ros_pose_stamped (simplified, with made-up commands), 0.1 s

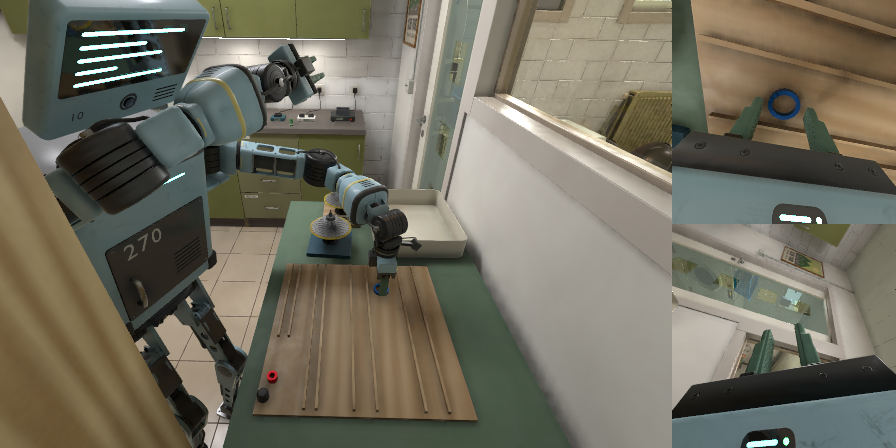R 322 356 579, 3 100 2, -54 0 84, 29. L 568 276 37, 0 1 -100, 39 -92 -1, 56. Base. Camera 715 -392 688, -34 76 -55, 91 41 1
right_pose: {position: {x: 0.3217, y: 0.3559, z: 0.5786}, orientation: {x: -0.188, y: 0.675, z: 0.682, w: 0.210}}
right_gripper: {position: 0.0295}
left_pose: {position: {x: 0.5675, y: 0.2765, z: 0.0367}, orientation: {x: -0.980, y: -0.200, z: 0.001, w: 0.005}}
left_gripper: {position: 0.0560}
base: {forward: 0.0000, left: 0.0000, turn_left: 0.000}

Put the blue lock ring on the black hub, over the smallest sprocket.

right_pose: {position: {x: 0.3218, y: 0.3559, z: 0.5787}, orientation: {x: -0.188, y: 0.675, z: 0.682, w: 0.210}}
left_pose: {position: {x: 0.5678, y: 0.2755, z: 0.0266}, orientation: {x: -0.980, y: -0.201, z: 0.000, w: 0.004}}
